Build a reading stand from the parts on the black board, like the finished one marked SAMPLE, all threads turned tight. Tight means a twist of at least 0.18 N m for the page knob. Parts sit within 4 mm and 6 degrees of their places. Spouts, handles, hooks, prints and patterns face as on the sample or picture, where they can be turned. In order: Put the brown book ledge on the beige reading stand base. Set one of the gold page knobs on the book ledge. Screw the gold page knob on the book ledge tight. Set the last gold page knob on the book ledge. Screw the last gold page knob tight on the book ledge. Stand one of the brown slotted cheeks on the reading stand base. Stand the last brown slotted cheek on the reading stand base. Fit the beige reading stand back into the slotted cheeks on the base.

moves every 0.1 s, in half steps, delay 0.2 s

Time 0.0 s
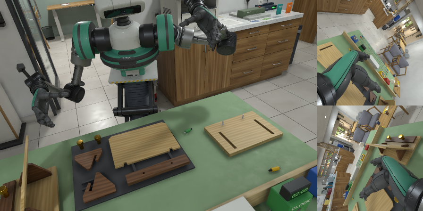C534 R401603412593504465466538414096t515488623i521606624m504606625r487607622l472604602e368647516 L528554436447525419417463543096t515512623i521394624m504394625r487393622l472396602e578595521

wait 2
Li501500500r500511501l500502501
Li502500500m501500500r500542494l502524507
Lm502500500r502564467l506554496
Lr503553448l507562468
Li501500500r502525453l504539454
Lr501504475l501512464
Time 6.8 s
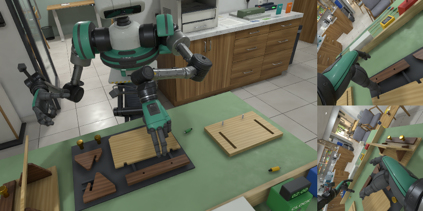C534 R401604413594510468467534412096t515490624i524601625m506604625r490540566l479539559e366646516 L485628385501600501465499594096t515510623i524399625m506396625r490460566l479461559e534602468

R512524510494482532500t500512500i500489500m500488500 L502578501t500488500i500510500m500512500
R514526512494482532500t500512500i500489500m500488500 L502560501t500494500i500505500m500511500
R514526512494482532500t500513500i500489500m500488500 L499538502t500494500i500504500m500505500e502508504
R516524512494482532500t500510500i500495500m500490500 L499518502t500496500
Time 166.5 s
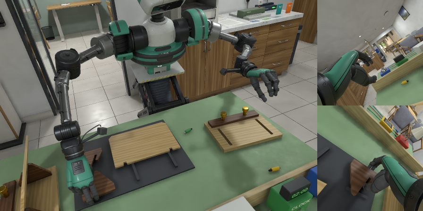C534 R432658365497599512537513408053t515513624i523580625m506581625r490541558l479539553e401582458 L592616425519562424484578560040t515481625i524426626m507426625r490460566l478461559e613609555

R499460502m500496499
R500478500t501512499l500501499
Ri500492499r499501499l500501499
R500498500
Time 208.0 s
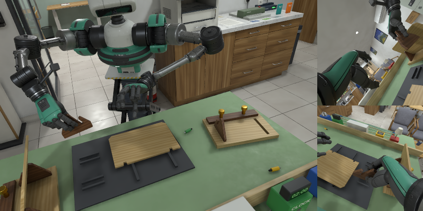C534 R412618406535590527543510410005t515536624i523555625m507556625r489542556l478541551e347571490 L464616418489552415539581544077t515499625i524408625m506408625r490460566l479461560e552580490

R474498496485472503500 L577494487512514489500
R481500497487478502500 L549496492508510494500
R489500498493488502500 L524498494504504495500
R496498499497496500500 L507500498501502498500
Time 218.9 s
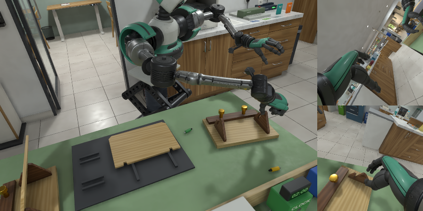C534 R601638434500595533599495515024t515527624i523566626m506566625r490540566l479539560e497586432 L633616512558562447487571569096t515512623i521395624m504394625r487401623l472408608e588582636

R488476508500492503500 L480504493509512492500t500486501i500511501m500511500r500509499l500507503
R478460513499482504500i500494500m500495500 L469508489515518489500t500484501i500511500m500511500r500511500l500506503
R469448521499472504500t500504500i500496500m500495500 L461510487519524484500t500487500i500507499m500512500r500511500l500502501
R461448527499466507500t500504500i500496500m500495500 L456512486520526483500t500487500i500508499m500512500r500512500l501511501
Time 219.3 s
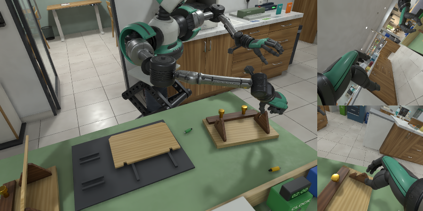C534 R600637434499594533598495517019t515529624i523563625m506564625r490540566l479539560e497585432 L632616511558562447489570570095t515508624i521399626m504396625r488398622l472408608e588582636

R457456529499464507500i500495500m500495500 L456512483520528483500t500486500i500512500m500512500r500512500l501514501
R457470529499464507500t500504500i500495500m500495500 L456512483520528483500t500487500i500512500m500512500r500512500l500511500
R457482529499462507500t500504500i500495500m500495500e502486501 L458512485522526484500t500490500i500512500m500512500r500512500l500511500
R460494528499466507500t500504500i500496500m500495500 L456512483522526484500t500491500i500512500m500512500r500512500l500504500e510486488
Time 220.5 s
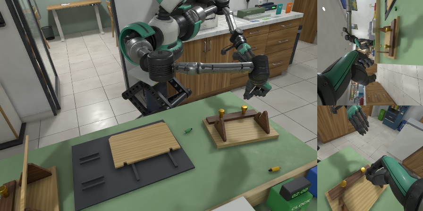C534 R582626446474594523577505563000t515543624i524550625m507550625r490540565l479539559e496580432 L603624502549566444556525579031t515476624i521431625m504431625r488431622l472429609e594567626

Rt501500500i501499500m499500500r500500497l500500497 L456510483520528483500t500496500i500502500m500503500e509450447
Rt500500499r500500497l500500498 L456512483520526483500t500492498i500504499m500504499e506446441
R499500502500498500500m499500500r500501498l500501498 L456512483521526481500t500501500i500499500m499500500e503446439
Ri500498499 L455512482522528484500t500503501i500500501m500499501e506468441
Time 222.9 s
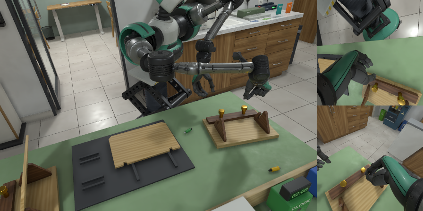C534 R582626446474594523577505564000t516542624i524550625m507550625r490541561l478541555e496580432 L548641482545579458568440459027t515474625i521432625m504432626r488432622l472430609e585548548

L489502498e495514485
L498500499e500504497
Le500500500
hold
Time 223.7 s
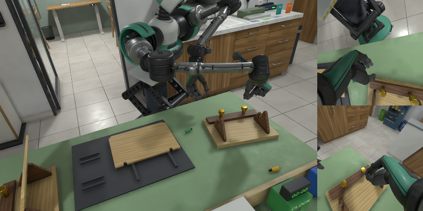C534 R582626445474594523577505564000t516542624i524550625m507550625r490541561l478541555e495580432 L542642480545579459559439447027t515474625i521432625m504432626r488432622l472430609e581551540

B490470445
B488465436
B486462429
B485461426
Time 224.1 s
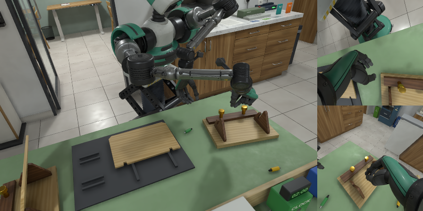C534 R561626430477594526584506554000t516542624i524550625m507550625r490541561l478541555e473580426 L526642469540579454553439441027t515474625i521432625m504432626r488432622l472430609e571551524

L497498503500502500500 B486461427
B487464431
L502500501500500500500 B488467438
B490473448
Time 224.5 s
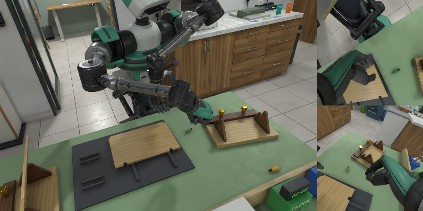C534 R523626410482594530593505538000t516542624i524550625m507550625r490541561l478541555e432580423 L496642455531579448540439432027t515474625i521432625m504432626r488432622l472430609e548551498

L505498504 B493479461
B496487476
B499495490
hold
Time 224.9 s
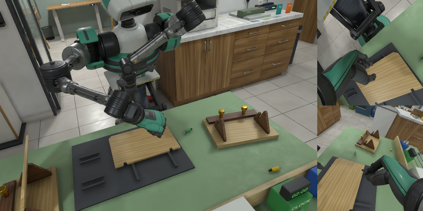C534 R485626399488594533598505521000t516542624i524550625m507550625r490541561l478541555e401580427 L467642448521579443528439426027t515474625i521432625m504432626r488432622l472430609e527551482

hold
hold
hold
hold
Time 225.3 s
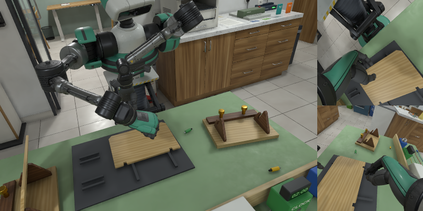C534 R480626398489594533598505518000t516542624i524550625m507550625r490541561l478541555e398580428 L463642447520579442526439425027t515474625i521432625m504432626r488432622l472430609e525551481

hold
Rm499499499
hold
hold
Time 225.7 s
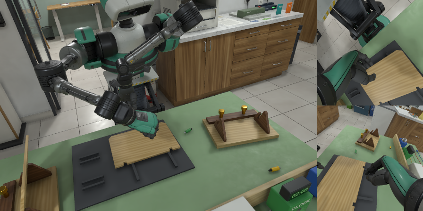C534 R480626398489594533598505518000t516542624i524550625m507550625r490541561l478541555e398580427 L462642447520579442526439425027t515474625i521432625m504432626r488432622l472430609e525551481

R500502500 L500502500
R498514499 L498516499e504518493
R500532497 L497532497e507538485
R500558494 L497540497e506550481
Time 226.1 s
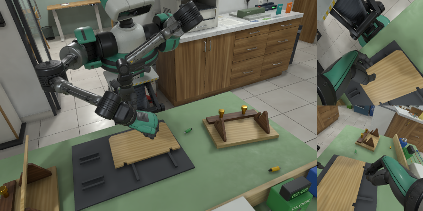C534 R480626398489594533598505518000t516542624i524550625m506550625r490541561l478541555e398580427 L463642447519579442526439425027t515474625i521432625m504432626r488432622l472430609e525551481

R501576493 L498536499501500498500e507550485
R499584492 L497520500e505532491
R501574493
R500562497
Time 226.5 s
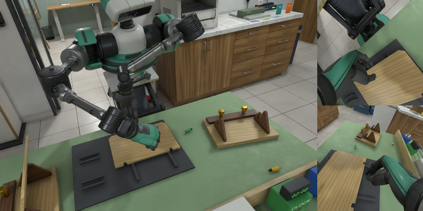C534 R480639396489594533598505518000t516542624i524550625m506550625r490541561l478541555e399586427 L462651447520580443525440424027t515474625i521432625m504432626r488432622l472430609e527561477

R498542499 L500502503
R500518497
hold
hold
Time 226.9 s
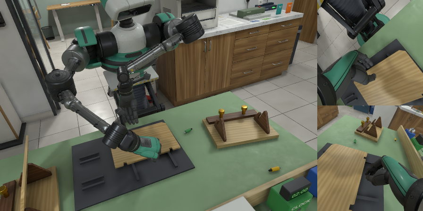C534 R480650395489594533598505518000t516542624i524550625m506550625r490541561l478541555e402591428 L462651447520580443525439425027t515474625i521432625m504432626r488432622l472430609e527562477

hold
hold
R500516500 L501514498
R499534502 L501530498e501528493
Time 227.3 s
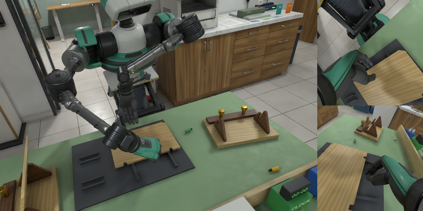C534 R480651395489594533598505518000t516542624i524550625m506550625r490541561l478541555e402591428 L462651447520580443525439425027t515474625i521432625m504432626r488432622l472430609e527562477

R499542502499500502500 L500536500499500502500e507538492
R499538502 L500532500e505536494
R499526507 L501526498e504530495
R497512513 L501520498e501528496
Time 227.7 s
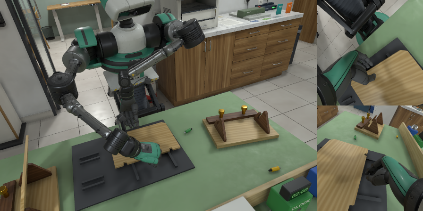C534 R480658395488594532598506518000t516542624i524550625m506550625r490541561l478541555e403594428 L462657446519579442526439425027t515474625i521432625m504432626r488432622l472430609e527567476

L501514496e503524497
R499500502 L504506490e506520500
L506504487e507512501
L506504490e503508500
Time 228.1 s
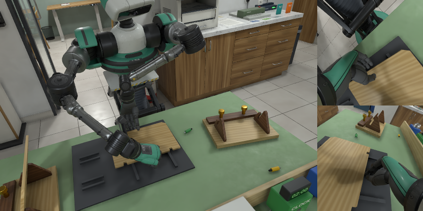C534 R479660397488594532598506518000t516542624i524550625m506550625r490541561l478541555e402596428 L462660446519580442526439425026t515474625i521432625m504434625r488432622l472430609e528572475

L506504490m500497501
L505504488m500496501
L505496491
L505488491501498498500
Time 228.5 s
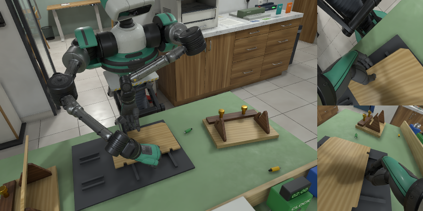C534 R479661397489594532598506518000t516542624i524550625m506550625r490541561l478541555e402596429 L462660444519580443526440424026t515474625i521432625m504434625r488432622l472430609e529574475

L504482493i500501500m500498501
L501476496503500500500
L501472496i500503500m500502500
L502470494i500504500
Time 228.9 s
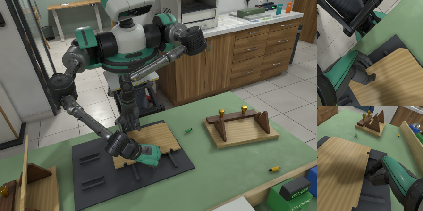C534 R479661396489594532598506518000t515542624i524550625m506550625r490541561l478541555e402596428 L463658443519581444526441424030t515474625i521430626m504429626r488432622l472430609e530574476

L505466491502500501500m500504499
L505462491i500501500m500503499
L506458487504500501500i500499500e506482505
L506454481507500501500e502482504
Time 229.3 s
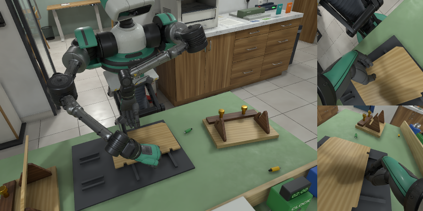C534 R479661397489594532598506518000t515542624i524550625m506550625r490541561l478541555e402596428 L463652442518582445526442423028t515474625i521433626m504431626r488432622l472430609e531572476

L509452474509500502500e499488502
L511454469509500502500e503494503
L511462469507498504500e497492500
L508470475506498502500e497494500
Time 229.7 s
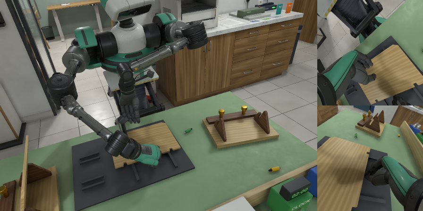C534 R479661397489594532598506518000t515542624i524550625m506550625r490541561l478541555e402595429 L465642437517585450527447420027t515474625i521432626m504432625r488432622l472430609e532569477

L505482485
hold
hold
hold
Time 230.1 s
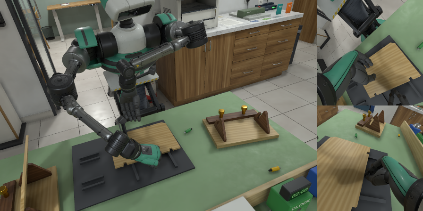C534 R479661397488594532598506518000t515542624i524550625m506550625r490541561l478541555e402596428 L467637433516587453528450418027t515474625i521432626m504432625r488432622l472430609e531568477

L495514512497500500500
L492530525494500498500
L487546536490500496500
L483552544488500495500
L482556545488502495500e493504496
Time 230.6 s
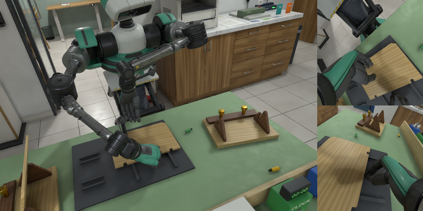C534 R479661397488594532598506518000t515542624i524550625m506550625r490541561l478541555e402596428 L466640435517586451528448419027t515474625i521432626m504432625r488432622l472430609e532568477

L485554542490502496500e488504495
L488546529493500499500e488508495
L493536518496500499500
L498532509
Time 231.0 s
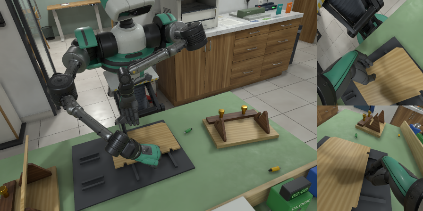C534 R479661397488594532598506518000t515542624i524550625m506550625r490541561l478541555e402596428 L463651444519580444526441424027t515474625i521432626m504432625r488432622l472430609e530570476

L500530503
L501522496
L502512491
L504504490
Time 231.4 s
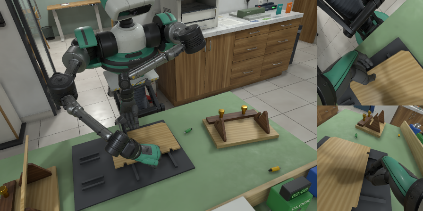C534 R479661397488594532598506518000t515542624i524550625m506550625r490541561l478541555e402595429 L462659446520579442525439425027t515474625i521432626m504432625r488432622l472430609e528572476

L506504490
L506504487m500498501
L506504487m500497501
L506502487
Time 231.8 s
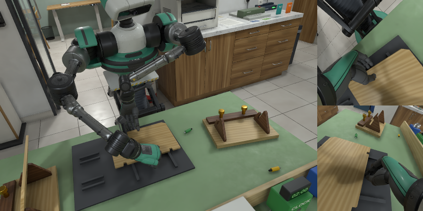C534 R479661397489594532598506518000t515542624i524550625m506550625r490541561l478541555e402595429 L462660445519580442526439425026t515474625i521432626m504434625r488432622l472430609e529574475

L507502485m500497501
L508498488i500500499
L506492490500498500500i500501499
R500500503500500500500 L505486491i500503499
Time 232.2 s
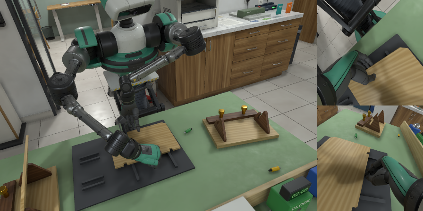C534 R479661397489594532598506518000t515542624i524550625m506550625r490541561l478541555e402595429 L462660443519580443526440424028t515474625i521431626m504432625r488432622l472430609e529574475

L504482493500500500500
L502480494500500500500m500503500
L502482494503500500500i499505499
Rt501502499 L502488494i499506499m500504499
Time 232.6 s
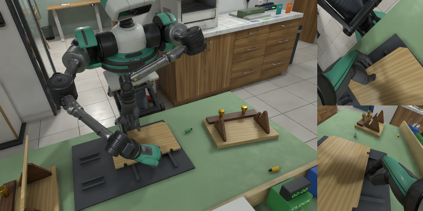C534 R479661396489594532598506518000t515542624i524550625m506550625r490541561l478541555e402595429 L463658443518581444526441424030t515474625i521429625m504429626r488431622l472430609e530574476

Lm500505499
Li500506499m500505498
Lr499501499
Li500503500m500499500
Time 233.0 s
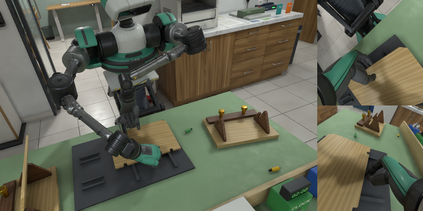C534 R479661396489594532598506517000t515542624i524550625m506550625r490541561l478541555e402595429 L463656442518582445526442422029t515474625i521430625m504430626r488431622l472430609e530573476

hold
L500496500
L501488498i500501500r501501500
L501476496e503484503
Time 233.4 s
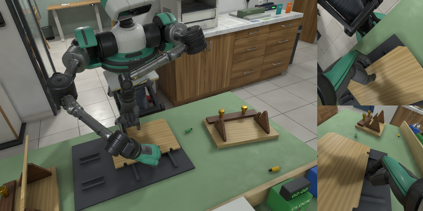C534 R479661397489594532598506518000t515542624i524550625m506550625r490541561l478541555e402595429 L463656442519581445526442423026t515474625i521434625m504433625r487432621l472430609e530573476

L504470493i501500500e505482504
L505468491502500501500r500500501e505486504
L506462487504498501500i501500500e505488504
L507458482509500502500i500499500e503490503
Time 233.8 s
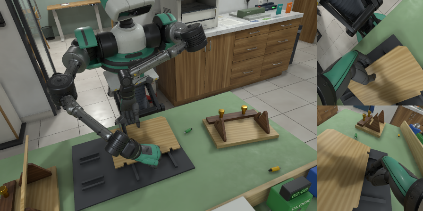C534 R479661397489594532598506518000t515542624i524550625m506550625r490541561l478541555e402596428 L464652441518581445526442423026t515474625i521434625m504432625r488432621l472430609e530571476

L508456475510500504500r500501500
L509456471507500504500
L509462474506500502500
L510470477506500502500r500502499
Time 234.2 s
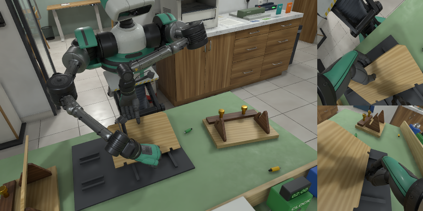C534 R479661397489594532598506518000t515542624i524550625m506550625r490541561l478541555e402596428 L465642436517585450527447420027t515474625i521432626m504432625r487431622l472429609e531569477

L506482484
L504494493501498498500
R499498502 Lr500499500l501502501
Lr500499500
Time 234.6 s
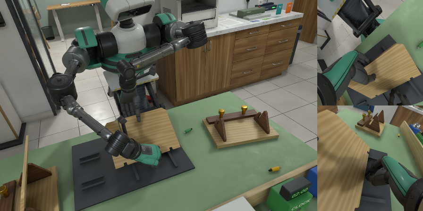C534 R479661397489594532598506518000t516542624i524550625m506550625r490541561l478541555e402596428 L466637432515587453528450418027t515474625i521432625m504432625r487432621l472429609e531568477

hold
hold
L502492491490498496500l500501500
L504484483481496494500
L505478476475496492500
